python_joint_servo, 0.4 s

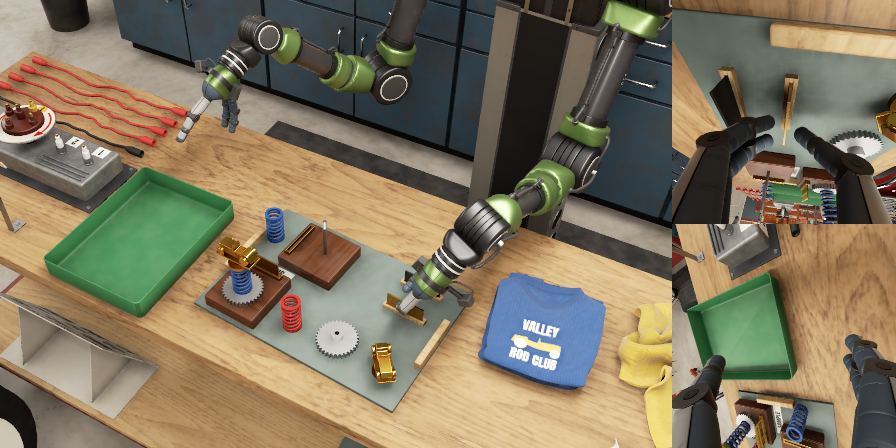R joints 34 10 119 21 -69 151, 568 -489 177, 35 -21 -91, -93 4 -37, 126, tips 0 -75 146, 12 74 147, -12 74 147. L joints -6 19 91 17 -68 -163, 644 64 61, -5 -45 -89, 100 0 -6, 21, tips 0 20 146, 12 -19 146, -12 -19 146. Torso joints 643. Base. Camera 1514 502 1232, -58 -40 -71, -56 83 -1
right.servo_j([0.591, 0.169, 2.084, 0.361, -1.198, 2.630])
right.gripper.move(0.126)
right.move_thumb(0.000, -0.075, 0.146)
right.move_index(0.012, 0.074, 0.147)
right.move_middle(-0.012, 0.074, 0.147)
left.servo_j([-0.111, 0.325, 1.588, 0.304, -1.192, -2.851])
left.gripper.move(0.021)
left.move_thumb(0.000, 0.020, 0.146)
left.move_index(0.012, -0.019, 0.146)
left.move_middle(-0.012, -0.019, 0.146)
torso.move(0.643)
base.move(0.000, 0.000, 0.000)

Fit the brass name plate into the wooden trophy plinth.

left.servo_j([-0.112, 0.315, 1.550, 0.308, -1.144, -2.866])
left.gripper.move(0.022)
left.move_thumb(0.000, 0.020, 0.145)
